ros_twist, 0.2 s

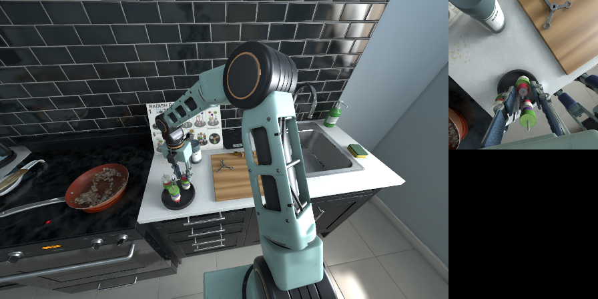R 468 238 114, 0 1 -100, -39 -92 -1, 39. Base. Camera 3 123 669, 74 -11 -67, -14 -99 0

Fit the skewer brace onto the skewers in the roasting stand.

twist: {linear: {x: 0.000, y: 0.000, z: 0.064}, angular: {x: 0.00, y: 0.00, z: 0.00}}
gripper: {position: 0.039}
cmd_vel: {linear: {x: 0.000, y: 0.000}, angular: {z: 0.00}}
